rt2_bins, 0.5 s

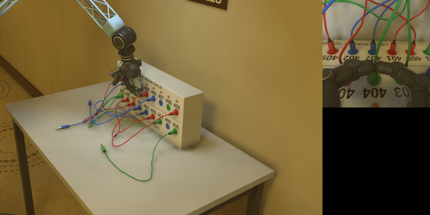R 766 -30 163, 19 10 -98, -18 98 6, 0, tips 0 -14 157, 30 122 160, 0 8 160, -30 125 156. Base. Camera 137 -1589 888, 40 81 -43, 90 -43 3

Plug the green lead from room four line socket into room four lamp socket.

0 129 128 128 128 128 128 255 128 127 128 128 128 128 128 128 128 128 128 128 128 128 128
